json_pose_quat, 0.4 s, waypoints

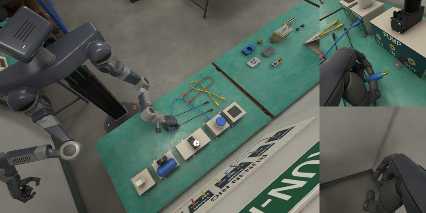R 398 -456 230, 26 27 -93, 71 -70 0, 15, tips 17 26 107, 17 68 108, 6 43 75, -10 41 66, -21 39 60. L 542 309 60, 34 -12 -93, -31 -95 1, 2, tips 17 -34 106, 19 -57 108, 6 -45 63, -10 -42 56, -22 -42 51. Base. Camera 727 199 1004, -37 14 -92, 58 81 -11
{"right": {"position": [0.398, -0.456, 0.230], "rotation": [0.075, -0.905, -0.379, -0.177], "gripper": 0.015, "thumb": [0.017, 0.026, 0.107], "index": [0.017, 0.068, 0.108], "middle": [0.006, 0.043, 0.075], "ring": [-0.010, 0.041, 0.066], "little": [-0.021, 0.039, 0.060]}, "left": {"position": [0.542, 0.309, 0.060], "rotation": [0.033, 0.971, -0.154, 0.183], "gripper": 0.002, "thumb": [0.017, -0.034, 0.106], "index": [0.019, -0.057, 0.108], "middle": [0.006, -0.045, 0.063], "ring": [-0.010, -0.042, 0.056], "little": [-0.022, -0.042, 0.051]}, "base": [0.000, 0.000, 0.000]}

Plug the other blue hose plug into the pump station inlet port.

{"right": {"position": [0.397, -0.456, 0.230], "gripper": 0.014, "middle": [0.006, 0.044, 0.074]}, "left": {"position": [0.571, 0.357, 0.036], "rotation": [0.000, 0.983, 0.001, 0.185], "gripper": 0.001, "thumb": [0.018, -0.041, 0.103], "index": [0.020, -0.050, 0.103], "ring": [-0.011, -0.043, 0.056], "little": [-0.021, -0.042, 0.051]}}
